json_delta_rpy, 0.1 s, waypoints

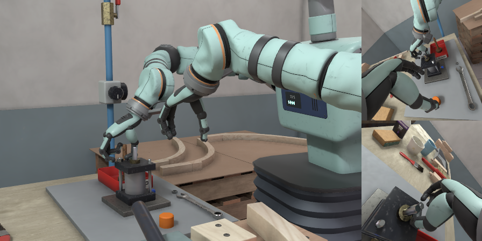R 563 -40 111, -1 0 -100, 100 8 -1, 11, tips 14 23 90, 15 56 92, 6 36 61. L 457 131 200, -19 -17 -97, -66 75 0, 60, tips 12 -3 104, 20 -76 105, 5 -75 105. Base. Camera 705 865 346, -30 -94 -15, -95 31 0

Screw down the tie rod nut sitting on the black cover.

{"right": {"position": {"x": 0.7, "y": -0.2, "z": 1.8}, "rotation": {"roll": -0.1, "pitch": 0.0, "yaw": 12.3}, "grip": 0.14, "thumb": {"thumb_x": 0.0, "thumb_y": 0.0, "thumb_z": 0.4}, "index": {"index_x": -0.8, "index_y": -0.2, "index_z": 0.0}, "middle": {"middle_x": 0.0, "middle_y": 0.1, "middle_z": 0.4}}, "left": {"position": {"x": 0.1, "y": -0.5, "z": 0.0}, "rotation": {"roll": 0.0, "pitch": -0.3, "yaw": -0.2}, "thumb": {"thumb_x": 0.0, "thumb_y": 0.2, "thumb_z": 0.4}, "index": {"index_x": -0.1, "index_y": 0.6, "index_z": 0.2}, "middle": {"middle_x": -0.1, "middle_y": 0.0, "middle_z": 0.0}}, "base": {"forward": -0.3, "left": -0.2, "turn_left": 0.0}}
